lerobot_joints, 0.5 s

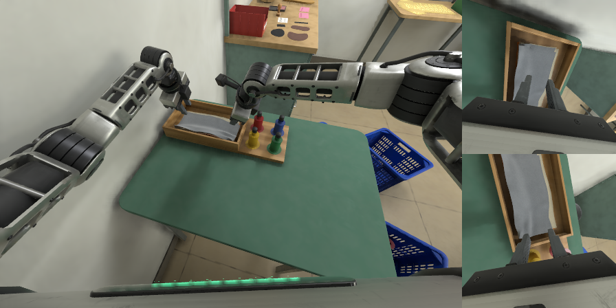R joints 81 21 -100 80 -114 53 -7, 573 -32 130, 41 23 -88, 89 -30 34, 36. L joints 57 14 -42 59 -141 81 -82, 632 145 128, 32 -11 -94, 89 -30 34, 30. Torso joints 478. Base. Head -2 54. Camera 113 -2 542, 59 -2 -81, -3 -100 0
{"right_j1.pos": 81.5, "right_j2.pos": 21.2, "right_j3.pos": -99.8, "right_j4.pos": 79.9, "right_j5.pos": -113.5, "right_j6.pos": 52.9, "right_j7.pos": -7.2, "right_grip.pos": 33, "left_j1.pos": 56.8, "left_j2.pos": 14.0, "left_j3.pos": -41.9, "left_j4.pos": 59.2, "left_j5.pos": -140.7, "left_j6.pos": 81.0, "left_j7.pos": -82.4, "left_grip.pos": 27, "t1.pos": 478.3, "forward.pos": 0.0, "left.pos": 0.0, "turn_left.pos": 0.0, "pan.pos": -2.0, "tilt.pos": 54.0}

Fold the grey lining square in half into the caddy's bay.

{"right_j1.pos": 85.5, "right_j2.pos": 24.1, "right_j3.pos": -100.2, "right_j4.pos": 82.9, "right_j5.pos": -110.7, "right_j6.pos": 54.0, "right_j7.pos": -8.3, "right_grip.pos": 100, "left_j1.pos": 59.3, "left_j2.pos": 13.5, "left_j3.pos": -41.8, "left_j4.pos": 60.5, "left_j5.pos": -140.2, "left_j6.pos": 83.3, "left_j7.pos": -81.1, "left_grip.pos": 100, "t1.pos": 477.2, "forward.pos": -0.3, "left.pos": 0.0, "turn_left.pos": 0.0, "pan.pos": -2.1, "tilt.pos": 54.0}
